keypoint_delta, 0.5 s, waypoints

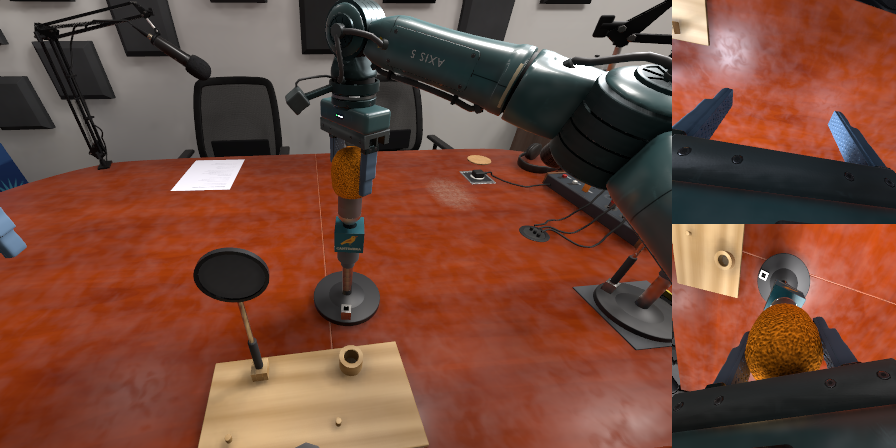R 25 222 438, 0 100 0, -58 0 82, 64. L -431 211 247, 0 100 0, -100 0 -9, 110. Base. Camera 524, 0 58 81, 100 0 0

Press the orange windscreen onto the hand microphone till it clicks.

R500518500495500508506500491 L500500500 B500500500
